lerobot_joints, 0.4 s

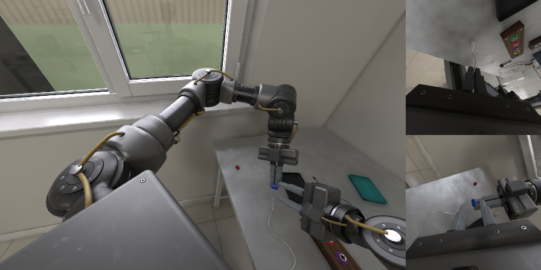R joints 78 23 -68 138 -69 -30 -125, 414 31 147, 30 73 -61, 54 40 74, 30. L joints 98 21 -97 91 -69 46 -11, 448 61 117, -53 -40 -75, 13 -91 39, 4. Torso joints 631. Base. Camera 109 60 536, 53 54 -65, 71 -70 0
{"right_j1.pos": 77.5, "right_j2.pos": 22.9, "right_j3.pos": -67.7, "right_j4.pos": 137.8, "right_j5.pos": -69.1, "right_j6.pos": -30.0, "right_j7.pos": -125.2, "right_grip.pos": 27, "left_j1.pos": 97.7, "left_j2.pos": 21.1, "left_j3.pos": -97.3, "left_j4.pos": 91.1, "left_j5.pos": -68.9, "left_j6.pos": 46.4, "left_j7.pos": -11.5, "left_grip.pos": 4, "t1.pos": 631.4, "forward.pos": 0.0, "left.pos": 0.0, "turn_left.pos": 0.0}

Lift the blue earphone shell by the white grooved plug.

{"right_j1.pos": 76.3, "right_j2.pos": 19.7, "right_j3.pos": -69.1, "right_j4.pos": 133.1, "right_j5.pos": -69.2, "right_j6.pos": -30.6, "right_j7.pos": -126.2, "right_grip.pos": 24, "left_j1.pos": 97.7, "left_j2.pos": 21.1, "left_j3.pos": -97.3, "left_j4.pos": 91.2, "left_j5.pos": -68.9, "left_j6.pos": 46.4, "left_j7.pos": -11.4, "left_grip.pos": 0, "t1.pos": 631.4, "forward.pos": 0.3, "left.pos": 0.0, "turn_left.pos": 0.0}
